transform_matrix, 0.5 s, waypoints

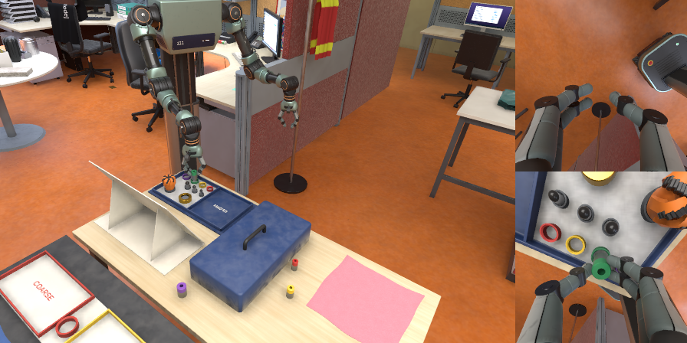R 553 -225 61, 0 0 -100, -65 -76 -1, 18, tips 0 -19 145, 12 16 146, -12 15 146. L 460 381 118, 1 7 -100, -69 -72 -6, 23, tips 0 20 146, 12 -20 146, -12 -20 146. Base. Camera 1825 -761 966, -69 48 -55, 55 83 4
right matrix: 0.763 -0.646 0.003 0.553 -0.646 -0.763 0.005 -0.225 -0.001 -0.006 -1.000 0.061; gripper: 0.018; thumb: 0.000 -0.019 0.145; index: 0.012 0.016 0.146; middle: -0.012 0.015 0.146
left matrix: 0.724 -0.690 0.009 0.460 -0.688 -0.722 0.071 0.381 -0.042 -0.057 -0.997 0.118; gripper: 0.023; thumb: 0.000 0.020 0.146; index: 0.012 -0.020 0.146; middle: -0.012 -0.020 0.146
base: 0.000 0.000 0.000

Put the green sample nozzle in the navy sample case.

right matrix: 0.758 -0.653 0.005 0.553 -0.653 -0.758 0.005 -0.225 0.000 -0.007 -1.000 0.053; gripper: 0.003; thumb: 0.000 -0.007 0.141; index: 0.012 0.005 0.143; middle: -0.012 0.005 0.142
left matrix: 0.724 -0.690 0.009 0.460 -0.688 -0.722 0.070 0.381 -0.042 -0.057 -0.997 0.119; gripper: 0.024; thumb: 0.000 0.021 0.145
